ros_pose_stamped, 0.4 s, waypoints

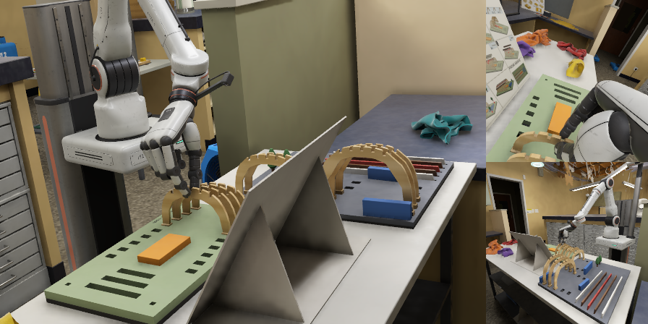R 562 -230 125, 28 -5 -96, 7 -99 8, 0, tips 22 52 176, 23 80 178, 9 63 92, -14 59 82, -31 58 74. Base. Camera 1503 -1082 575, -64 70 -31, 76 65 -10
pose: {position: {x: 0.5620, y: -0.2298, z: 0.1249}, orientation: {x: 0.989, y: 0.038, z: 0.141, w: 0.033}}
gripper: {position: 0.0000}
thumb: {thumb_x: 0.0222, thumb_y: 0.0521, thumb_z: 0.1760}
index: {index_x: 0.0232, index_y: 0.0804, index_z: 0.1778}
middle: {middle_x: 0.0093, middle_y: 0.0628, middle_z: 0.0922}
ring: {ring_x: -0.0140, ring_y: 0.0594, ring_z: 0.0823}
little: {little_x: -0.0313, little_y: 0.0578, little_z: 0.0744}
base: {forward: 0.0000, left: 0.0000, turn_left: 0.000}

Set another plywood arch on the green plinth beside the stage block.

pose: {position: {x: 0.5651, y: -0.2060, z: 0.1600}, orientation: {x: 0.991, y: 0.039, z: 0.123, w: 0.033}}
gripper: {position: 0.0003}
thumb: {thumb_x: 0.0216, thumb_y: 0.0517, thumb_z: 0.1760}
index: {index_x: 0.0226, index_y: 0.0815, index_z: 0.1778}
middle: {middle_x: 0.0084, middle_y: 0.0626, middle_z: 0.1021}
ring: {ring_x: -0.0140, ring_y: 0.0574, ring_z: 0.0916}
little: {little_x: -0.0312, little_y: 0.0560, little_z: 0.0812}
base: {forward: -0.0001, left: 0.0000, turn_left: 0.000}
